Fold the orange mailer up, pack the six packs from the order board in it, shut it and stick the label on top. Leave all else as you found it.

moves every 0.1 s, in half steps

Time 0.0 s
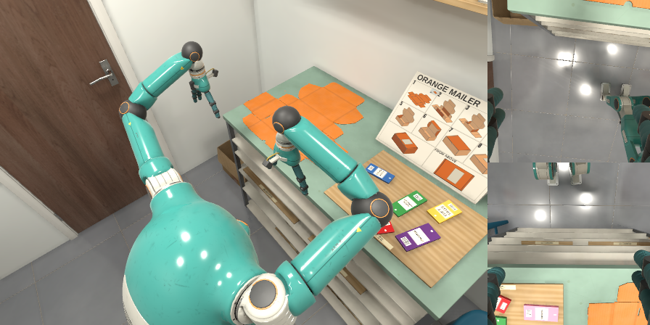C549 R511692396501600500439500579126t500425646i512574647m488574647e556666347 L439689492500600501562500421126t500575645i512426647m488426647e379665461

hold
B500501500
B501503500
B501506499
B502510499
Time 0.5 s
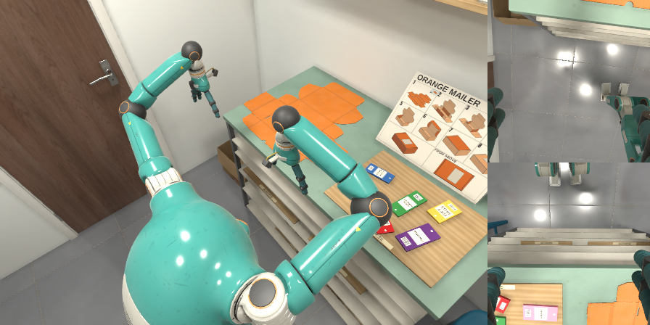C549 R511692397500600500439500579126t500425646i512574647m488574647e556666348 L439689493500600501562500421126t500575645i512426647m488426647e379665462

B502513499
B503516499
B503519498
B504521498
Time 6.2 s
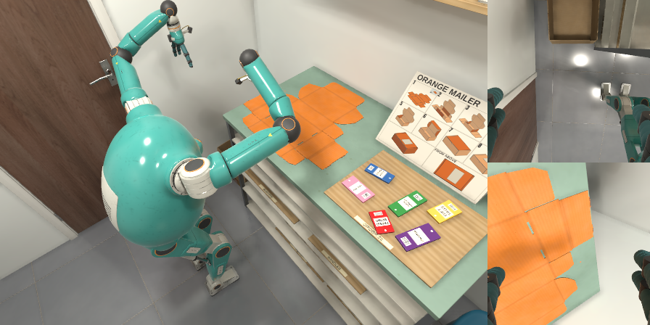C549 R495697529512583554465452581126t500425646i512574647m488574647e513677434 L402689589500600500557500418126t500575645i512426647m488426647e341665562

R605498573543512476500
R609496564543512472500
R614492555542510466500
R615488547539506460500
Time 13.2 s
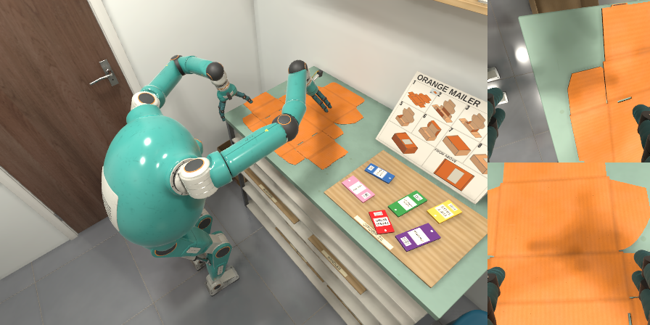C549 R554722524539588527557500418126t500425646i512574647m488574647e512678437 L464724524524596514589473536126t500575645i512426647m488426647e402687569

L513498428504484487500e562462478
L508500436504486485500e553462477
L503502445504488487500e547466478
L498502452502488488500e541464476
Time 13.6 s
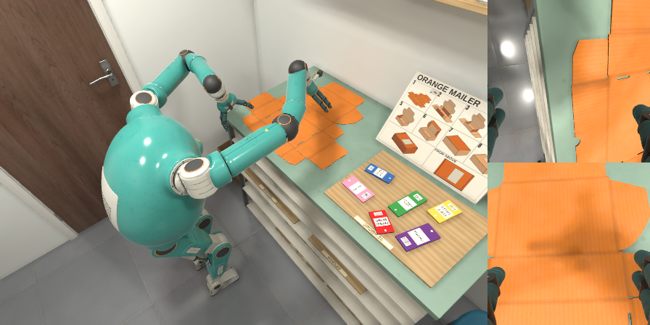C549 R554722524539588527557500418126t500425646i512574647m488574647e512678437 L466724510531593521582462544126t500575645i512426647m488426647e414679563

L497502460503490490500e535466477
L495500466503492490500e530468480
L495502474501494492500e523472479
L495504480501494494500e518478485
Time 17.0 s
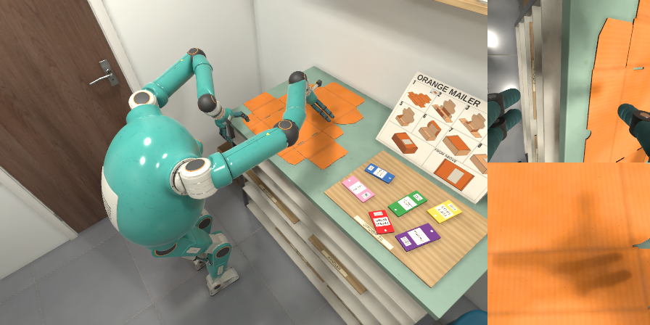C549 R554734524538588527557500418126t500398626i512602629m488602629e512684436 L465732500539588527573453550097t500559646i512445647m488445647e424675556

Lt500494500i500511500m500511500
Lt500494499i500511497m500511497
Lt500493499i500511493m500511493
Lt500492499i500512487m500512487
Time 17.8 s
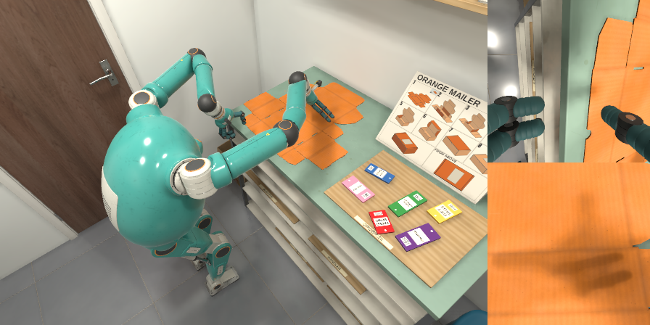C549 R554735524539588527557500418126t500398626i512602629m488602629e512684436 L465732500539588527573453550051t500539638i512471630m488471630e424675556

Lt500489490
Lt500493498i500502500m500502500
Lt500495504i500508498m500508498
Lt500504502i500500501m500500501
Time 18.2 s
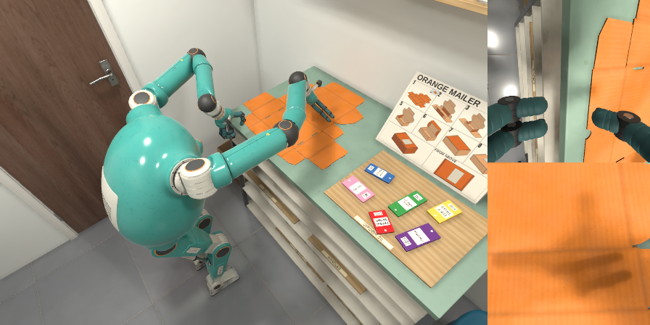C549 R554735524539588527557500418126t500398626i512602629m488602629e512684436 L465732500539588527573453550040t500530633i512473630m488473630e424675556

Lt500501496i500499501m500499501
R500506500 Lt500500495
R500518500 Lt500497497i500498500m500498500
R500528500 Lt500496498i500505498m500505498
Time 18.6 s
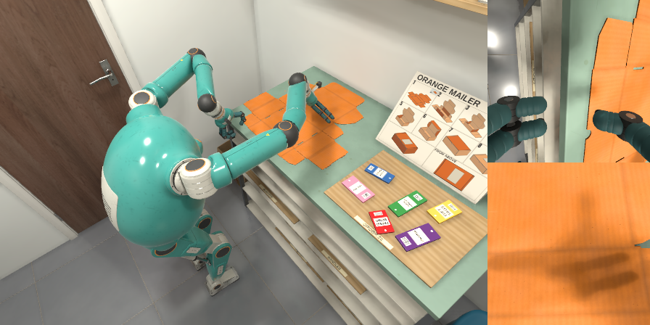C549 R554737524539588527557500418126t500398626i512602629m488602629e512685436 L465732500539588527573453550040t500530630i512473631m488473631e424674556

R500532500 Lt500499500i500499500m500499500
R500534500
R500534500
R500532500
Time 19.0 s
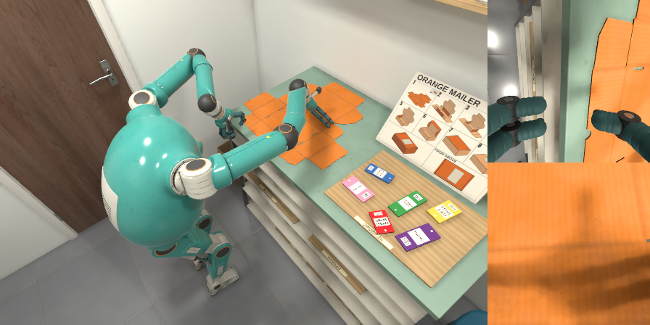C549 R554744524538588527557500418126t500398626i512602629m488602629e512689436 L465732500539588527573453550040t500529630i512472631m488472631e424675556

R500532500
R498526500
R500522500
R502518498500502502500
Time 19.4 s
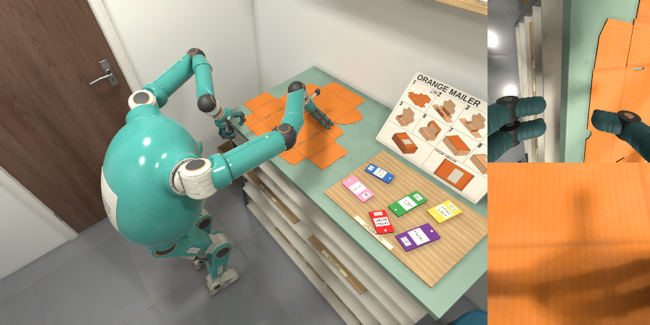C549 R554746524540588525557497418126t500398626i512602629m488604627e511690438 L464732500539588527573453550040t500529630i512472631m488472631e424674556

R502516498m500497502
Rm500497502
R494514497503502508500m500497502 L502504500
R477514493498502514500m500497502 L502508502
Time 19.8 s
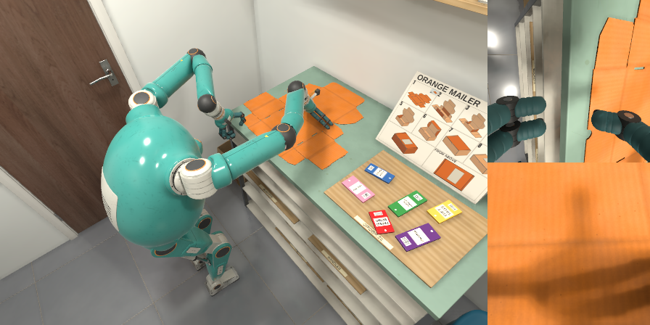C549 R554746524540588524557497418126t500398625i512602629m488603628e510690438 L465732500539588527573453550040t500529630i512472631m488472631e425675556

R458514489495502521500m500497502 L502514502
R446514489491502523500 L500516500
R440514490489502526500m500496503 L500518500
R438514490490500528500 L500518500
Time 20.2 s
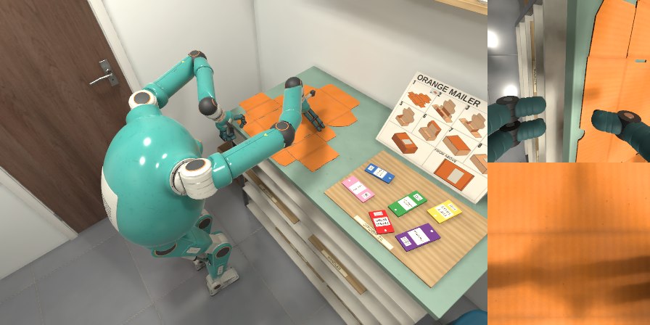C549 R544747521528595516556497417126t500398625i512602629m488603628e509689440 L465735500539588527573453550040t500529630i512472631m488472631e425677556

R442514490489500526500 L500518500
R446514489489502524500 L500516500
R457514492492502519500 L502512502
Rm500495503
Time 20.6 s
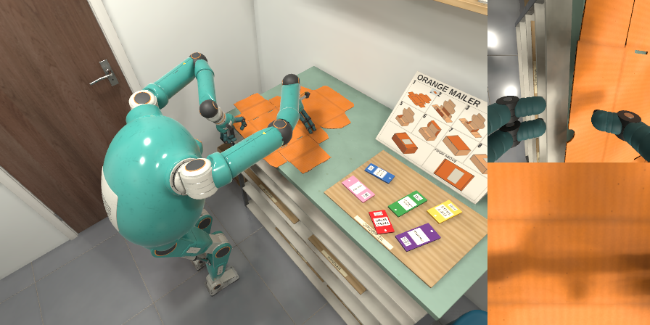C549 R533747519514599507556498417126t500398625i512602629m488603628e508688443 L465739500539588527573453550040t500529630i512472631m488472631e425680556

R490514499501500506500 L500502500
Rm500495504 L500500500
hold
R490514499
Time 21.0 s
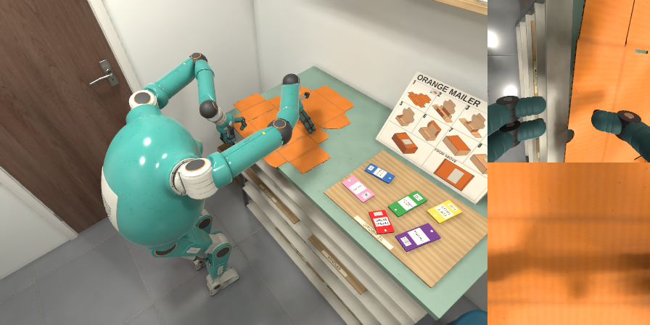C549 R533747519513599506557498418126t500398625i512602629m488603628e507688443 L465739500539588527573453550040t500529630i512472631m488472631e425680556

R481514496503496504500
R477514493503494504500m500494504
R475512493502492502500
R475512491502492502500
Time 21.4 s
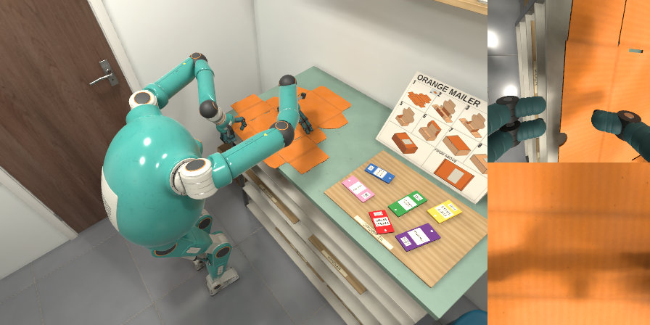C549 R530747518513599507560498420126t500398625i512602629m488603628e509689441 L465739500539588527573453550040t500529630i512472631m488472631e425680556

R473514494503492504500t500501501m500494504
R477514493503494504500
hold
hold
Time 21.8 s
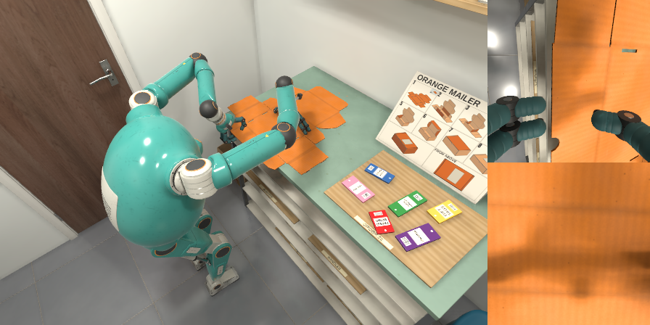C549 R526747517513599507564497423126t500398625i512602629m488602629e510689439 L465739500539588527573453550040t500529630i512472631m488472631e425680556

Rm500496503
hold
R498508500 L500508502e500498500
R504492501503504504500 L500520502502502498500
R517486506503510504500m500496503 L500530502503502494500
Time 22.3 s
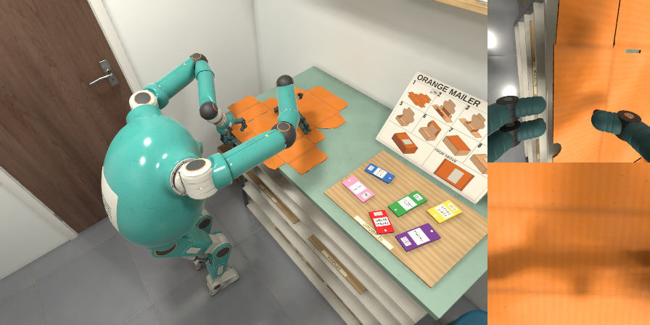C549 R527746517512599507562498422126t500398626i512602629m488600630e510689439 L465742500540588527573452549040t500529630i512472631m488472631e425681556

R536494513504516503500 L498534500503500494500
R538510513502514502500m500502499 L498532500505500493500
R523526505502508500500t500500499m500504498 L500526500505500493500
R506530501m500503498 L506518503505500493500
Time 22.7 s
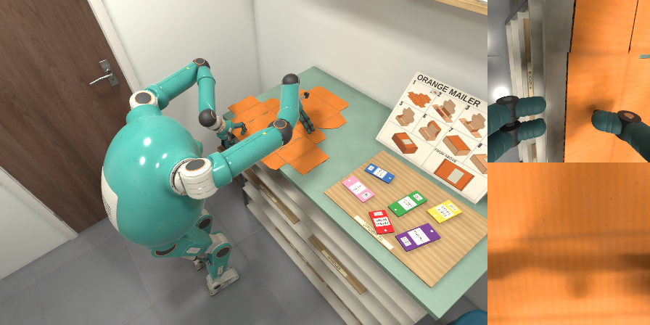C549 R532747519512599507556499417126t500399626i512603628m488606626e508689442 L465748500545584530570446547040t500529630i512472631m488472631e427686555

R504526497 L520508511505500491500
R504524497t500499500m500496503 L531494518505500491500
R504524497500500502500m500495504 L529476518503500494500e493474507
Rt500499500m500495504 L522454513
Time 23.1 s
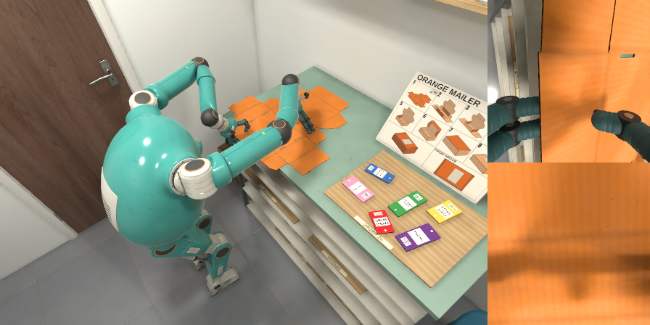C549 R532748519513599507556498417126t500398625i512603628m488605626e507689443 L470745503549581533567441545040t500529630i512472631m488472631e426685556

R502524498m500495504 L515432510498500502500
Rm500495504 L516418512497500506500
Rm500494504 L522414515497500506500e479434509
L529416518497500506500i500501500m500501500e477434507
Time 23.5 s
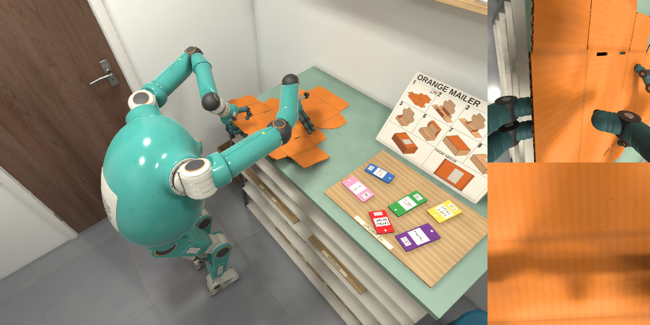C549 R533747519513599506555498417126t500397625i512602629m488604627e507689443 L472730505546583531569444546041t500529630i512471631m488471631e422673558

Rm500494504 L531418520497500506500
Rt500501501m500494504 L535422524497500504500i500502499m500502499
L542426527
Rt500502501m500494504 L549428532
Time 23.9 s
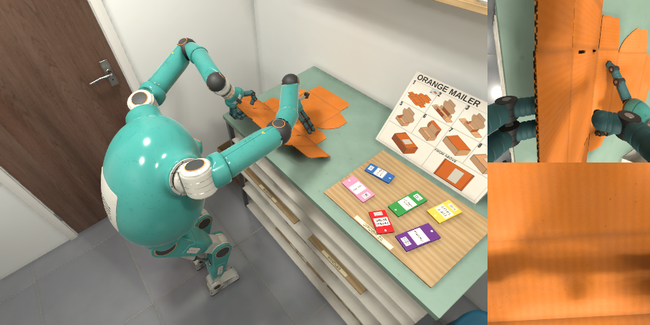C549 R533747519513599506555498417126t500397625i512602629m488603628e507688443 L479713510544585529571447547041t500529630i512471631m488471631e418663558

L553434535i500502499
Rm500493504 L544452528m500502500
L520482513i500502500
Rm500493505 L493516495i500502500
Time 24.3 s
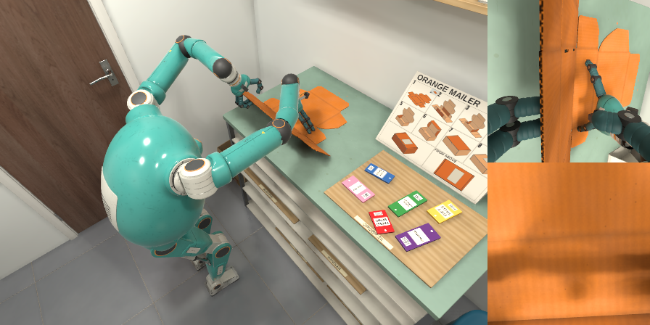C549 R533747519513599506555498417126t500398625i512602629m488603628e507688443 L486703515544585529570447548040t500529630i512472630m488472631e417660558

L469544478i500502500
L458562471
L460572473e510526501
Rt500502501m500492505 L465578476502500500500e516530498
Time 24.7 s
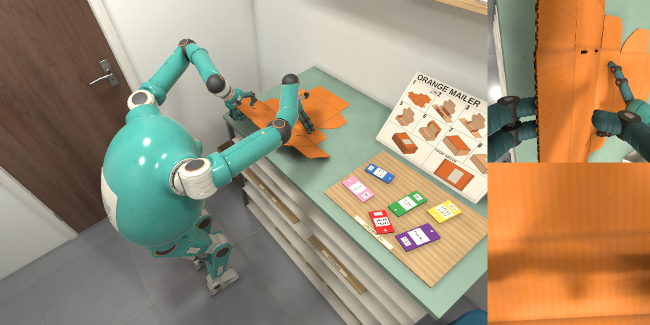C549 R533747519513599506555498417126t500398625i512602629m488604628e507688443 L479714509544585530570447547039t500529630i512473630m488473631e418664558

L469580480502500498500m500499500e518540498
L474576483501500496500e516544500
Rm500492505 L480564489501500496500i500500501e516540496
L489546491502500498500i500499500e515530492
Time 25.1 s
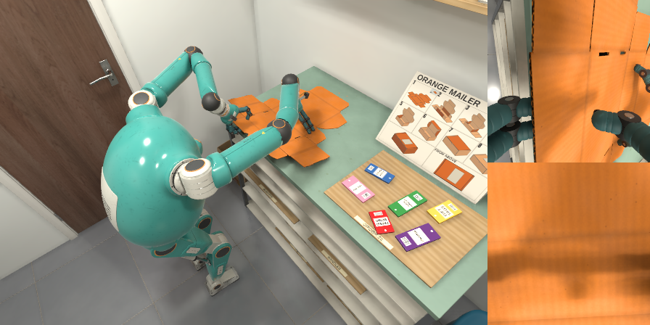C549 R533747519513599506555498417126t500398625i512602629m488603628e507689443 L472731505547583531568444546040t500529630i512473631m488472631e422673558

Rt500501501i500501499 L497522496
Rm500491505
Rm500491506
hold
Ri500501500
hold
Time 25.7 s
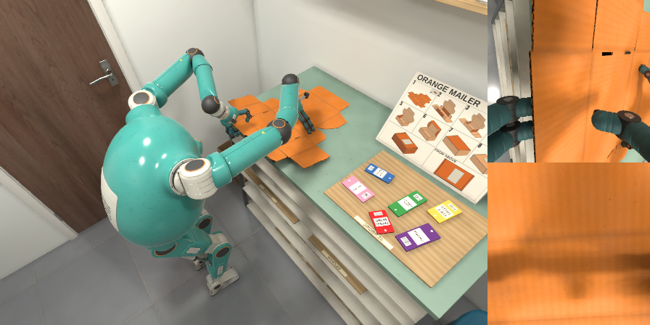C549 R533747519513599506555498417126t500397625i512603628m488603628e507688443 L472732505547582532568443546040t500529630i512472630m488472631e423675557

L504502503
Rt500502502 L507504505
Ri500499500
hold
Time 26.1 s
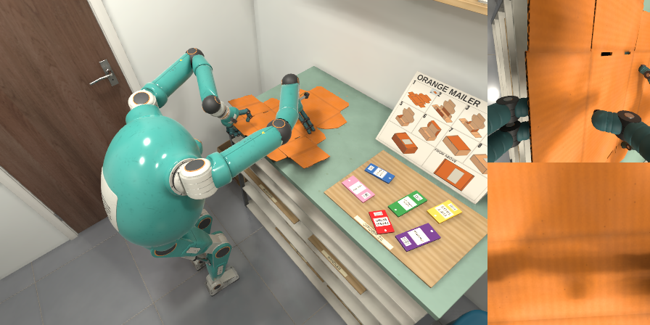C549 R533747519513599506555498417126t500397625i512603629m488602628e507688443 L473733505547582532568443546040t500529630i512472630m488472631e423675557

Rt500503502 L502500502
R500524500
R500504500
R498480500t500503502
R483460494503500506500
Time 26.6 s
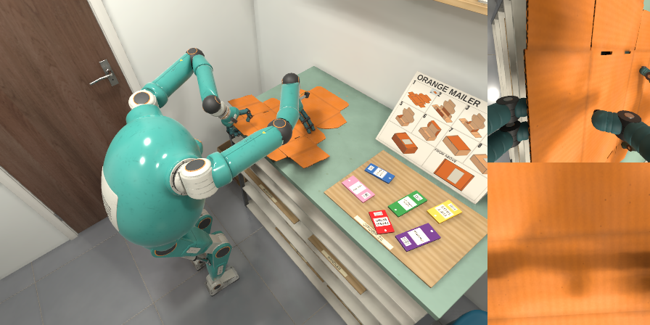C549 R533746519512599506555498417126t500399626i512602629m488598632e508687443 L473733506547583531569444546040t500529630i512472630m488472631e423675557

R463448483499500508500t500499500m500499501
R443462469495500509500t500498499m500506497
R428484461493498511500m500507496e520506469
R424500460492498513500m500505496
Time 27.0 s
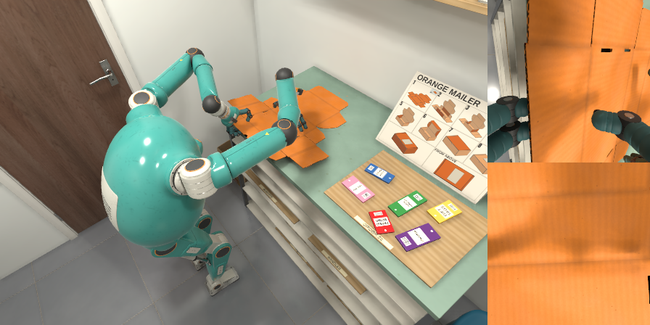C549 R523738514508600504556499417126t500398626i512602629m488599631e512685437 L473732506547582532568443546040t500529630i512472630m488472631e423675557

R428508463492500513500
R452522476 L500504500
R478536489497500504500 L500506500
R496540497 L504512499498500502500
